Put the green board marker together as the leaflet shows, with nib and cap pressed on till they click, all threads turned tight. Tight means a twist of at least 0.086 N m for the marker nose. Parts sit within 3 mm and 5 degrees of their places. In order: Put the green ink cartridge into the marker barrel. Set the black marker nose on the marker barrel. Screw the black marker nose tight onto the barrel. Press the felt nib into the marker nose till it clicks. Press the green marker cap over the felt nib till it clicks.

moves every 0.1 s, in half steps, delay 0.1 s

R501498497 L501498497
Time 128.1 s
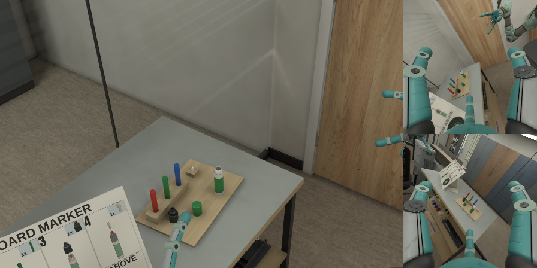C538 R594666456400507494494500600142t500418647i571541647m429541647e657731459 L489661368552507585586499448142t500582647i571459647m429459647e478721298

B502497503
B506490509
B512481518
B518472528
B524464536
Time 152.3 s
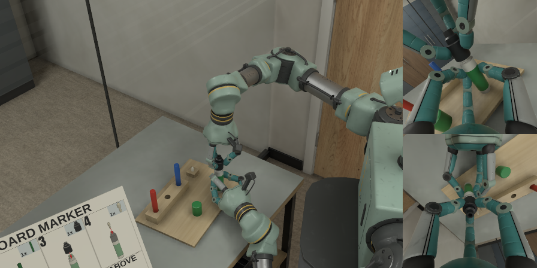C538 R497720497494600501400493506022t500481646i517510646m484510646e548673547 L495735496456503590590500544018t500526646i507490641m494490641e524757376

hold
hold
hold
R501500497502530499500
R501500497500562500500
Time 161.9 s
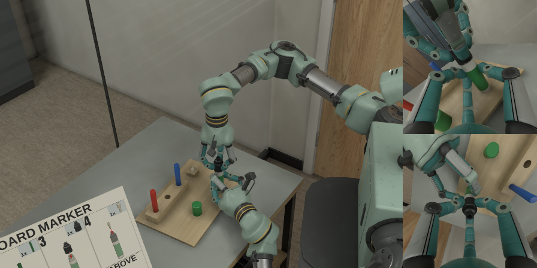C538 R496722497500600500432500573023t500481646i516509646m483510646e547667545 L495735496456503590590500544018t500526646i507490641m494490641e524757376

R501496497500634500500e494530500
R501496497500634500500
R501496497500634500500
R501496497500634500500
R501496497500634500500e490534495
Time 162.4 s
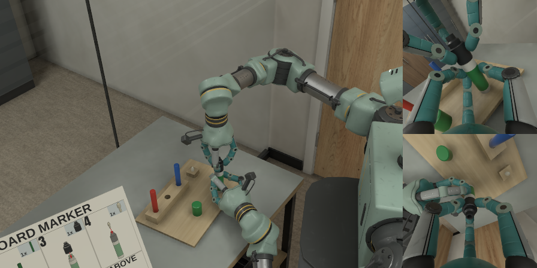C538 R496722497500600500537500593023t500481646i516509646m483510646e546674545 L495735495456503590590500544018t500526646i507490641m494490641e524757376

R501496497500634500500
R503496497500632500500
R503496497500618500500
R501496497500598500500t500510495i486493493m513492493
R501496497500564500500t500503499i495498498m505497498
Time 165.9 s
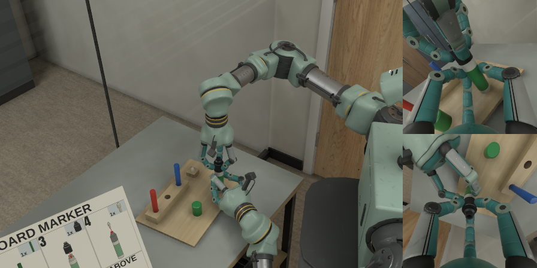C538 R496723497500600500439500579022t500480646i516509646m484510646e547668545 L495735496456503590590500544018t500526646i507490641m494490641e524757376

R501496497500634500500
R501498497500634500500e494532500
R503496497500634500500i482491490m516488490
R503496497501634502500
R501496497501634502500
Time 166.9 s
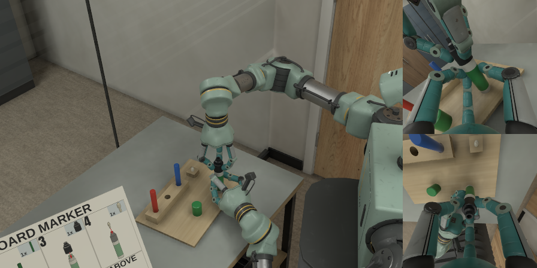C538 R496723497500600500595500533022t500480646i516509646m483510646e545679545 L495735495456503590590500544018t500526646i507490641m494490641e524757376

R501496497500528500500t500499500i501500500m499500500
R501496497500482500500t500498500i502501500m498501500
R501498497500442500500t500497500i502502500m497501500
R501498497501406502500t500497500i502501500e500484500
R501498497501382502500t500498500m498501500
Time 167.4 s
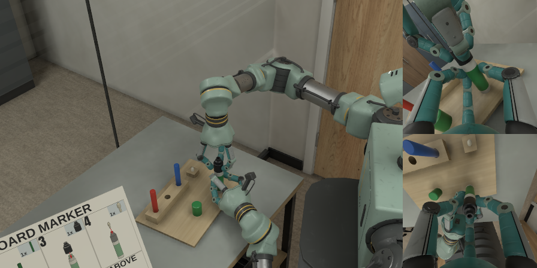C538 R496723497500600499591500541030t500477646i519512647m480511646e546679545 L495735495456503590590500544018t500526646i507490641m494490641e524757376

R501498497500368500500i502501500
R501498497502364499500i502501500m499501500
R501496497502364499500i502501500m499501500
R501496497500366500500t500499500e504476501
R502498499500366500500
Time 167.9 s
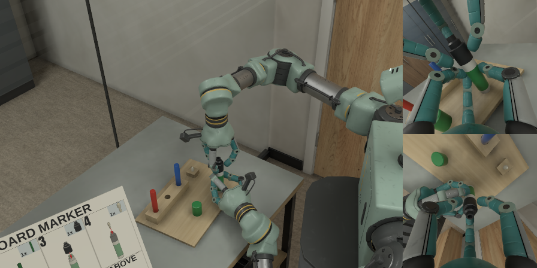C538 R496722497500600500513500599033t500476646i521512647m479513646e546672545 L495735495456503590590500544018t500526646i507490641m494490641e525756376

R502498499500366500500
R502496499500364500500i501500500m499500501
R501496497500364500500
R501498497500364500500
R501496497501368502500t500503501i496498500m504498500
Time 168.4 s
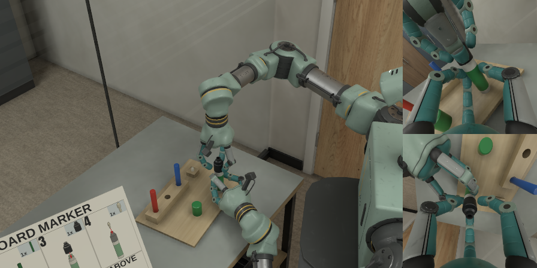C538 R496723497500600500421500562035t500475646i522512647m478513647e548666545 L495735495456503590590500544018t500526646i507490641m494490641e524757376

R501496497501382502500t500504501i495498500m505497500e499488496
R501496497502402499500t500505501i495497500m505497500
R501498497502438499500t500506500i495497500m505497500
R501498497500470500500t500504499i495497499m506497499
Rt500505497i495497497m506497497
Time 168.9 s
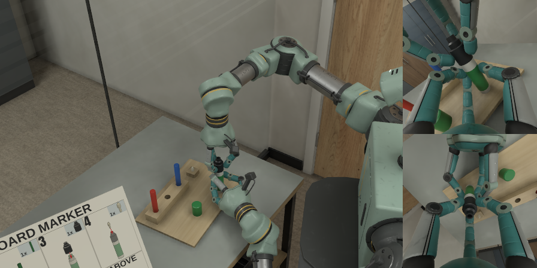C538 R496723497499600501400499502025t500479648i518511647m482510648e548664545 L495735495456503590590500544018t500526646i507490641m494490641e524757376

R501498497500498500500t500510495i488492493m513493493
Rt500516492i481489488m519490488
Ri481488489m520489489
R501496497500506500500t500516493
R501496497500530500500
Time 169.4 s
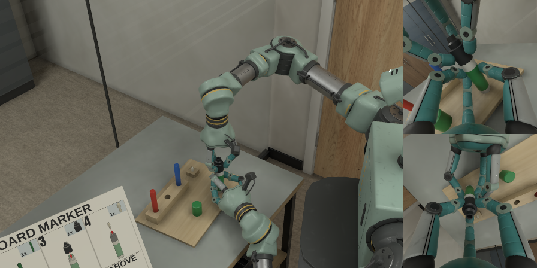C538 R496723497500600500400500501022t500480646i516510646m484509646e548664545 L495735495456503590590500544018t500526646i507490641m494490641e524757376

R501496497500560500500m519490489
R501496497500594500500
R501496497500616500500
R501496497500630500500
R501496497500634500500
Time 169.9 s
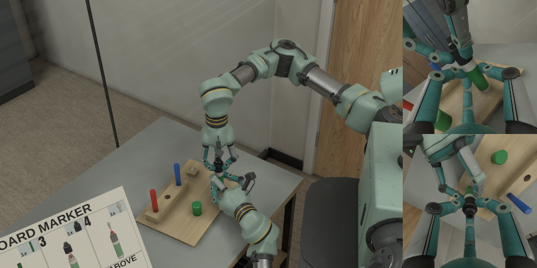C538 R496723497500600500417500556022t500481647i517510646m484510646e548666545 L495735495456503590590500544018t500526646i507490641m494490641e524757376

R501496497500634500500e494530500
R501496497500634500500
R501496497501634502500
R501496497501634502500
R501496497500634500500
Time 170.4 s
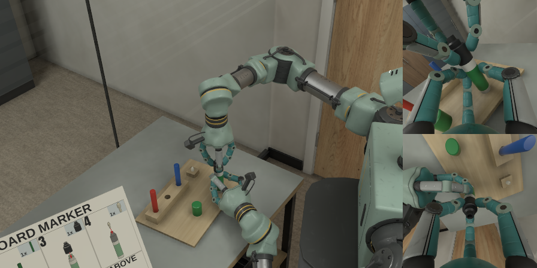C538 R496723497500600500505500600022t500481647i517510646m484510646e547671545 L495735495456503590590500544018t500526646i507490641m494490641e524757376

R501496497500634500500e493534498
R501496497500634500500
R501496497500632500500
R501496497500618500500
R501496497500598500500t500511495i485491492m514491492
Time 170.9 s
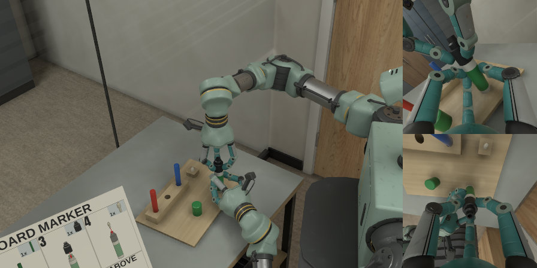C538 R496723497500600499591500541022t500481646i517510646m484510646e546679545 L495735496456503590590500544018t500526646i507490641m494490641e524757376

R501496497500564500500t500504499i495497498m505497498
R501496497500528500500t500499500i501500500m499500500
R501496497501482502500t500498500i502501500m498501500
R501498497500442500500t500497500i502501500m497501500
R501498497502406499500t500496500i503502500m497502500e500484500
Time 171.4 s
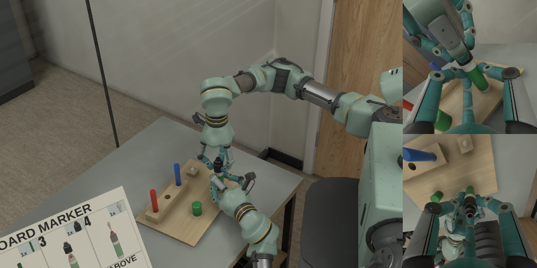C538 R496723497500600499597501523027t500479647i519511647m482511647e545681545 L495735495456503590590500544018t500526646i507490641m494490641e524757376

R501498497502382499500t500496500i504502500m496503500
R501498497501368502500i503501500m497502500
R504496499500364500500
R504496499500364500500
R501496497500366500500
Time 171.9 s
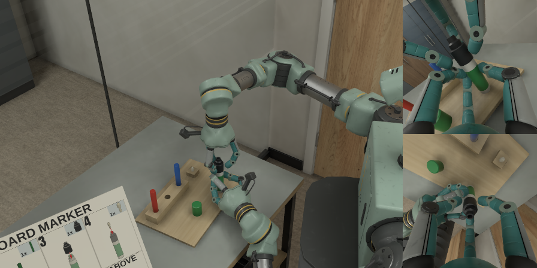C538 R496723497500600500541500591036t500474647i522513647m478513647e546675545 L495735495456503590590500544018t500526646i507490641m494490641e525756376

R501498497500366500500e501478497
R501498497500366500500
R501498497500364500500
R501496497501364502500
R501496497503364501500
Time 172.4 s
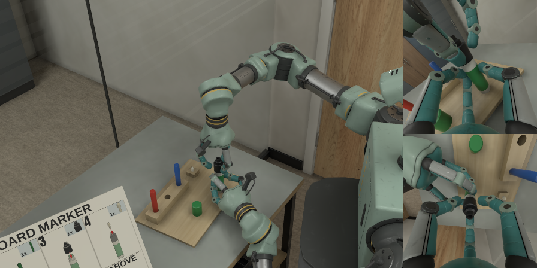C538 R496723497500600500443500582036t500474647i523513647m478513647e547669545 L495735495456503590590500544018t500526646i507490641m494490641e524757376

R502496499502368499500t500505500i496498500m504497500
R501496497502382499500t500506500i495497500m505497500
R501498497500402500500t500506500m505497500
R501498497500438500500t500506500i495497500m505497500
R502498499500470500500t500501500i495497500m501499500
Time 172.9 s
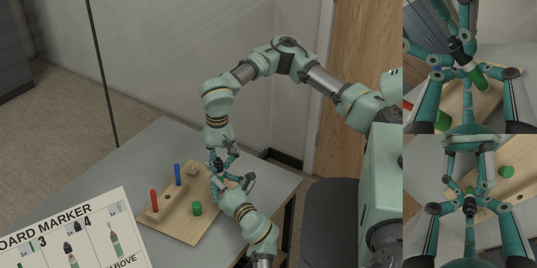C538 R496723497499600500400499507026t500479647i518510647m481511647e548663545 L495735495456503590590500544018t500526646i507490641m494490641e524757376

Rt500504498i496498498m505497498
Rt500509495i489494493m512493493
Rt500513494i486492492m516492492
R501498497500504500500
R501496497500530500500t500511495e493514498
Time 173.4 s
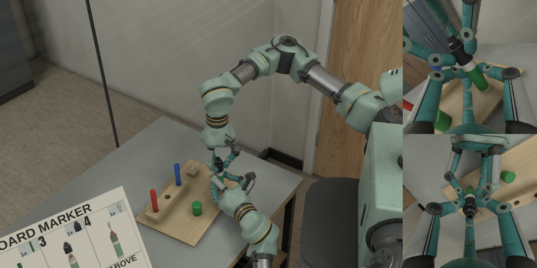C538 R496723497499600500400499500023t500481646i517509646m483510647e548663545 L495735496456503590590500544018t500526646i507490641m494490641e524757376

R501496497500560500500
R501496497500594500500m514492493
R499496498500616500500
R501496497500630500500t500512495i485493492m515491492
R501496497500634500500t500513494i483492491m516490491
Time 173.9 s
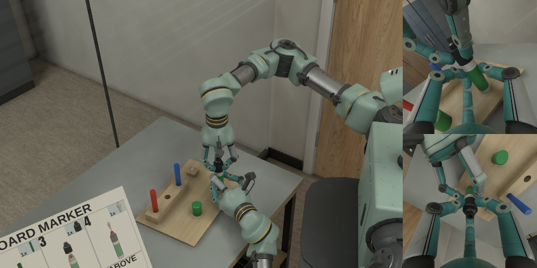C538 R496723497500600500422500563023t500481646i517509646m483510647e547667545 L495735496456503590590500544018t500526646i507490641m494490641e524757376

R501496497500634500500t500515493i481491489m518489489
R501498497500634500500i480490489m519488489e494530500
R501496497501634502500
R501496497501634502500
R501496497500634500500
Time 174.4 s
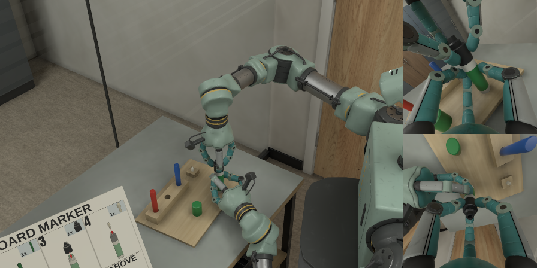C538 R496723497500600500504500600022t500482646i517509646m483509646e547671545 L495735496456503590590500544018t500526646i507490641m494490641e524757376

R501496497500634500500e493534498
R501496497500634500500
R501496497500632500500
R501496497500618500500
R501496497500598500500t500511495i485492493m515492492
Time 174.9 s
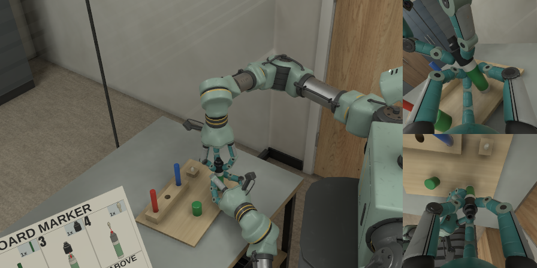C538 R496723497500600500587500550022t500482646i517509646m483509646e546678545 L495735496456503590590500544018t500526646i507490641m494490641e524757376

R501496497500564500500t500504499i495497498m505497498
R503496497500528500500t500499500i501500500m499500500
R501496497501480502500t500498500i501501500m498501500
R501498497501438502500t500497500i502502500m497501500
R501498497502400499500t500496500i503502500m496502500e500484500
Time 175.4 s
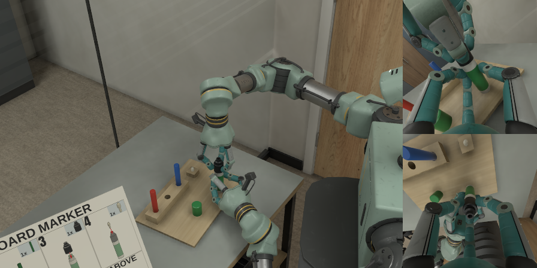C538 R496723497499600499597501524027t500479647i519510647m481511647e546680545 L495735495456503590590500544018t500526646i507490641m494490641e524757376

R501498497502376499500t500496500i504502500
R501496497502362499500t500497500i503502500
R501496497500358500500i501501500
R503498497500356500500
R501498497500356500500
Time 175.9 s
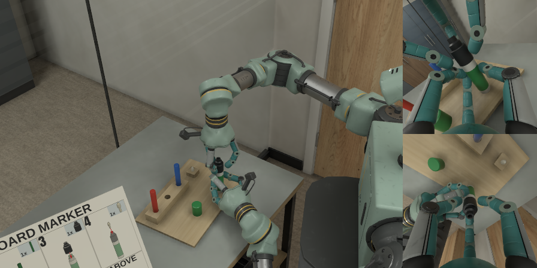C538 R496723497500600500535500594035t500475647i522513647m477512647e546674545 L495735495456503590590500544018t500526646i507490641m494490641e525756376

R502498499500358500500
R502496499500358500500e501480497
R502496499500358500500
R501496497500360500500t500505500i496498500m505498500
R501496497501374502500t500506500i495497500
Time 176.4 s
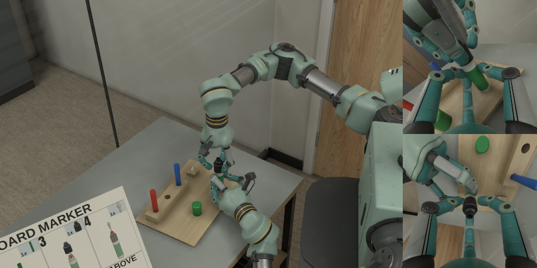C538 R496723497500600500433500574035t500475647i522513647m477512647e547668545 L495735495456503590590500544018t500526646i507490641m494490641e525757376

R501498497503396501500t500506500m505497500
R501498497502436499500t500506500i495497500m505497500
R501498497500476500500t500501500i497499500m501499500
R501498497500522500500t500507497i492496496m508496496
R502498499500558500500t500512494i486491492m516492492
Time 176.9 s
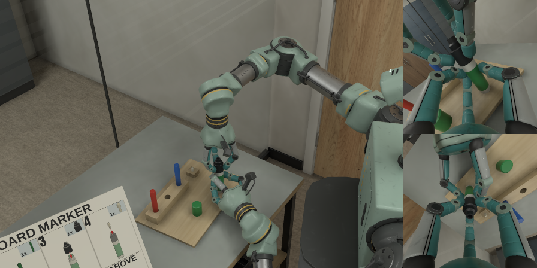C538 R496723497499600500404499527025t500480648i518510648m481510648e548664545 L495735495456503590590500544018t500526646i507490641m494490641e524757376

R502498499500590500500t500517491i481489488m521488487
R501498497500610500500m519488488
R501496497500622500500
R501496497500624500500t500515493e494530500
R501496497500614500500m518487489
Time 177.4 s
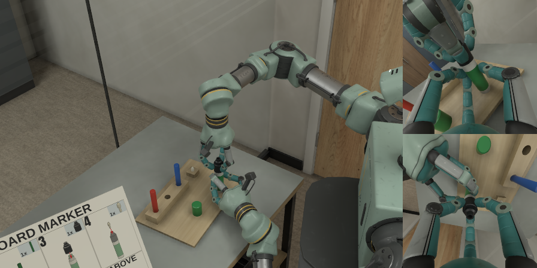C538 R496723497500600500455500590022t500481646i517509646m483511646e547669545 L495735496456503590590500544018t500526646i507490641m494490641e524757376

R501496497500598500500
R501496497500580500500
R501496497501568502500
R501496497501564502500
R501496497500562500500
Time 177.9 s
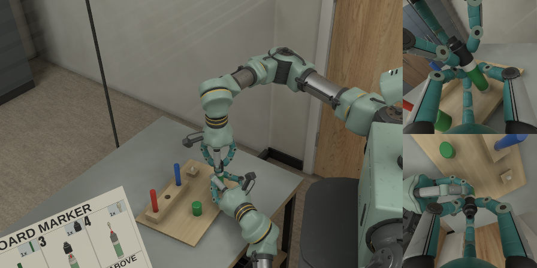C538 R496723497500600500513500599022t500481647i516509646m483510646e547672545 L495735496456503590590500544018t500526646i507490641m494490641e524757376

R501496497500560500500
R501496497500560500500
R501496497500560500500
R501496497500558500500
R501496497500540500500
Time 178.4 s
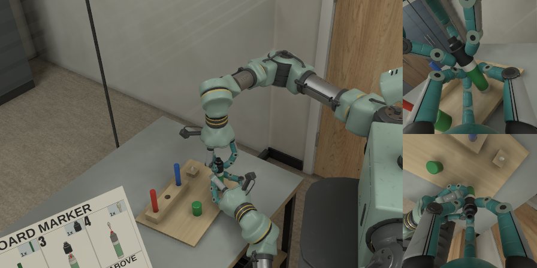C538 R496723497500600500556500583022t500481647i517509646m483510646e546675545 L495735496456503590590500544018t500526646i507490641m494490641e524757376

Ri481491490m517486489
hold
hold
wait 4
R501494497500502500500
Ri481492490m517485489
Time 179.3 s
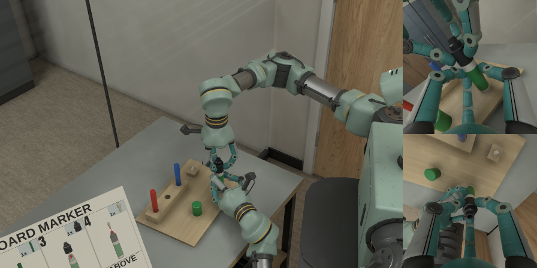C538 R496723497500600500566500575022t500481647i517509646m483510646e546676545 L495735496456503590590500544018t500526646i507490641m494490641e524757376

hold
hold
Rt500508496i490496495m509493495
R501496497500498500500t500499500i500499500m501500500
R501496497500474500500t500498500i501501500m499501500
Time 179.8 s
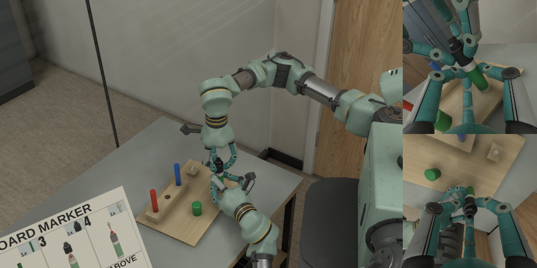C538 R496723497500600500566500575024t500481647i517509646m483511647e546676545 L495735495456503590590500544018t500526646i507490641m494490641e524757376

R501496497501442502500t500498500i502501500m498501500e497494497
R501496497501408502500t500497500i503502500m497502500
R503496497500388500500t500503499i496498499m504497499
R504498499502390499500t500509497i488494495m512493495
R502498499502406499500t500515494i481490491m519489491
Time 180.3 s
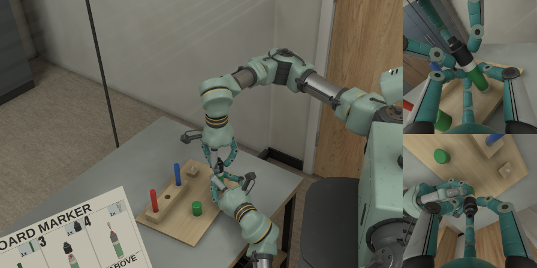C538 R496723497500600500516500599026t500479646i518510647m481511647e547673545 L495735495456503590590500544018t500526646i507490641m494490641e524757376

R501498497500442500500t500515493i481488489m520490489
R501498497500476500500
R501498497500514500500
R501496497500538500500
R501496497500554500500
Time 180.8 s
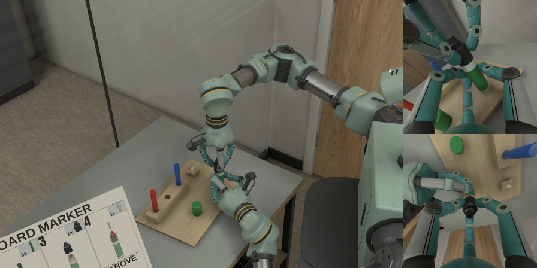C538 R496723497500600500489500599022t500481646i517510646m483509646e547670545 L495735495456503590590500544018t500526646i507490641m494490641e524757376

R501496497500558500500
R501496497500558500500
R501498497500558500500e492520496
R501496497500560500500m516488490
R501496497500560500500t500510496i486495493m510491494
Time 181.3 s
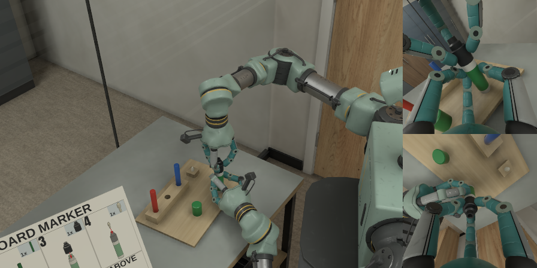C538 R496723497500600500537500593022t500481646i518507646m485511646e546674545 L495735495456503590590500544018t500526646i507490641m494490641e524757376

R501496497500558500500i484495493m511490494
R501496497500554500500t500512494i482494491m512488492
R501498497501538502500t500514494i479493490m514486491
Rt500514493i478494489m514485490
R502496499500508500500 Li493511494m507511494
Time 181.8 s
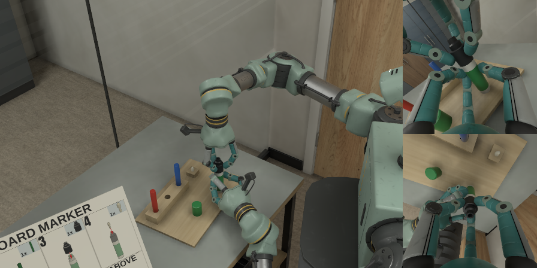C538 R496723497500600500566501575023t500481646i519507646m485512646e546676545 L495735496457503590590500543018t500526646i507489641m494489641e524756376

hold
hold
R501496497500520500500i477495489m514484490
R501496497500542500500
R501496497500556500500
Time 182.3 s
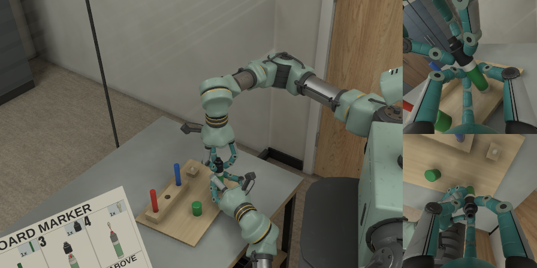C538 R496723497500600499571501571022t500481646i519507646m485512646e546676545 L495735496457503590590500543018t500525646i507489642m494489641e524756376

R501496497500558500500i477497489m513483490 Li492511493
R501498497500540500500
R503498495500522500500
hold
hold
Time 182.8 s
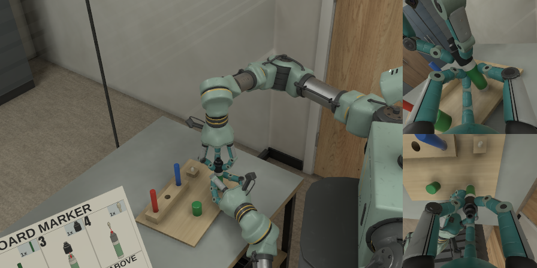C538 R496723497499600499589501546022t500481646i518507646m484511646e546678545 L495735495457503590590500543018t500524645i507489642m494489642e524756376

R501498497t501514494i476498489m513483490
Rt501510496i484495493m511487493
R501496497500498500500t500504499i494499498m504496498
R501494497t500499500i501500500m500501500
R501478497t500498500i501502500m498502500
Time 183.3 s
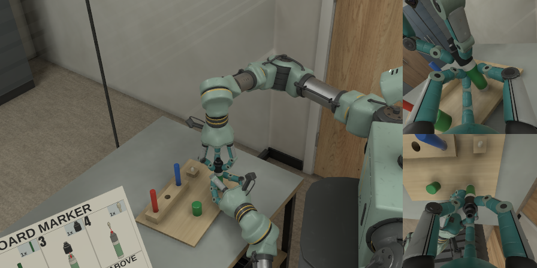C538 R496723497500600499589501546024t500481646i520507646m484511646e546678545 L495735495457503590590500543018t500524645i507489642m494489642e524756376

R500456500t500497500i501502500m497502500
R497428503t500497500i502502500m496502500
R490412509502500499500t500498499i502501499
R476424523t500497500i501503500m497501500
R463452535m498500500e489468485
